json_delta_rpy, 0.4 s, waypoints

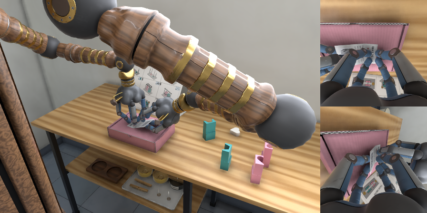R 489 -97 889, 2 81 -58, 72 40 57, 27, tips 0 -24 179, 23 0 179, 0 23 179, -22 -1 178. L 493 -9 873, 3 -1 -100, -69 72 -3, 19, tips 0 19 179, 20 -2 179, 1 -19 179, -19 1 179. Base. Camera -243 -589 1425, 76 44 -47, 48 -87 -4

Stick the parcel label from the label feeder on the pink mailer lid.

{"right": {"position": {"x": 0.1, "y": -29.9, "z": 4.3}, "rotation": {"roll": -0.2, "pitch": 0.0, "yaw": 0.0}, "grip": 0.16, "thumb": {"thumb_x": 0.0, "thumb_y": -1.8, "thumb_z": 0.2}, "index": {"index_x": 1.0, "index_y": 0.0, "index_z": 0.3}, "middle": {"middle_x": 0.0, "middle_y": 2.1, "middle_z": 0.2}, "ring": {"ring_x": -5.0, "ring_y": 1.2, "ring_z": 0.8}}, "left": {"position": {"x": -0.2, "y": 2.1, "z": -3.7}, "rotation": {"roll": 0.4, "pitch": 0.0, "yaw": 0.1}, "thumb": {"thumb_x": 0.0, "thumb_y": -0.4, "thumb_z": 0.3}, "index": {"index_x": 1.0, "index_y": 2.5, "index_z": 1.0}, "middle": {"middle_x": -1.1, "middle_y": -1.5, "middle_z": 0.9}, "ring": {"ring_x": 0.3, "ring_y": 0.2, "ring_z": -0.2}}, "base": {"forward": -0.1, "left": 0.0, "turn_left": 0.0}}
